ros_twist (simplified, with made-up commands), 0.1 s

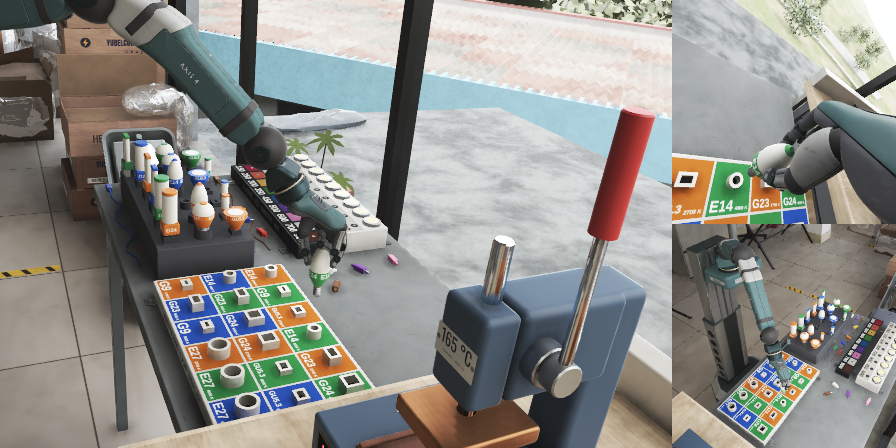R 684 -352 198, 0 0 -100, 86 -51 0, 17, tips 15 25 124, 16 68 125, 6 45 62. Base. Camera 188 -1330 787, 42 80 -42, 90 -43 10

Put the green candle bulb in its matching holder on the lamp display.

twist: {linear: {x: -0.002, y: -0.003, z: -0.151}, angular: {x: 0.00, y: 0.00, z: 0.00}}
gripper: {position: 0.001}
thumb: {thumb_x: 0.000, thumb_y: 0.000, thumb_z: 0.000}
index: {index_x: 0.000, index_y: 0.000, index_z: 0.000}
middle: {middle_x: 0.000, middle_y: 0.000, middle_z: 0.000}
cmd_vel: {linear: {x: 0.000, y: 0.000}, angular: {z: 0.00}}
